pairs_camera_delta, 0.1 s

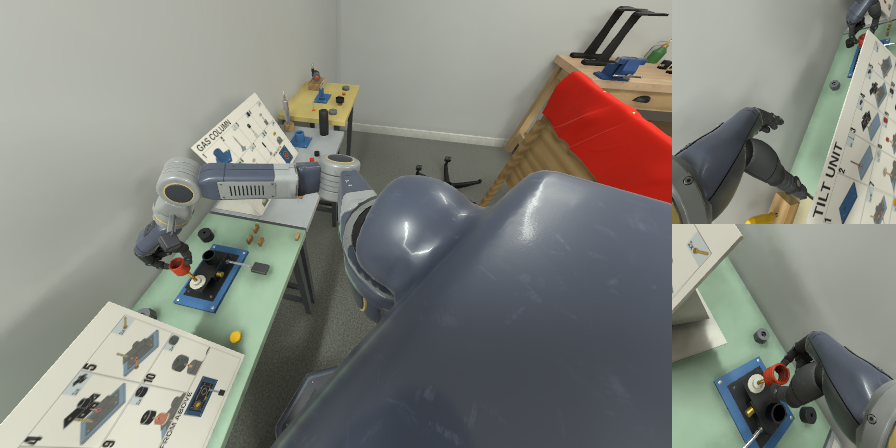R -379 93 531, 0 63 77, -95 23 -19, 18, tips 15 23 124, 15 67 125, 7 45 63, -10 43 56, -22 42 51. L -484 327 116, 0 64 77, 61 61 -51, 96, tips 15 12 123, 21 -106 124, 4 -106 125, -13 -107 122, -28 -104 102. Base. Head -57 50. Camera 624, 0 -64 -77

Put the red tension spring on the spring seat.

R: position x=+0 y=+5 z=+8 rotation rx=+0.5 ry=+0.1 rz=+0.0 grip=-15 thumb thumb_x=+1 thumb_y=+11 thumb_z=-2 index index_x=+1 index_y=-11 index_z=-3 middle middle_x=+0 middle_y=+0 middle_z=+0 ring ring_x=-1 ring_y=+0 ring_z=+0 little little_x=+0 little_y=+0 little_z=+0 | head pan=+0.1 tilt=+0.0
